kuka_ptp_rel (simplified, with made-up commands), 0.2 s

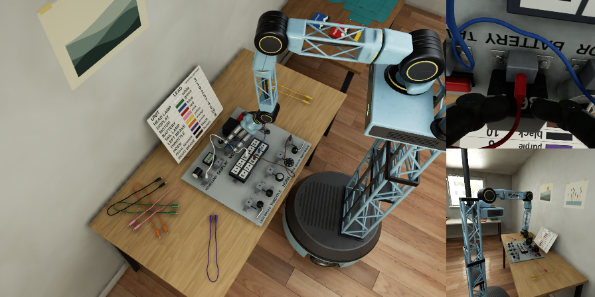R joints -4 83 -3 107 10 -39 -82, 659 -23 77, 49 -12 -86, 23 97 0, 20, tips 0 -23 157, 30 125 157, 0 21 160, -30 124 158. Torso joints 942. Base. Camera 468 1057 1657, 13 -51 -85, -97 -26 0

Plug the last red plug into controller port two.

PTP_REL {A1 0.03, A2 -2.45, A3 0.29, A4 2.89, A5 0.71, A6 -0.03, A7 -1.22}
GRIP(23.4)
SET_thumb({thumb_x 0.0, thumb_y -2.0, thumb_z -0.1})
SET_torso({t1 -0.9})
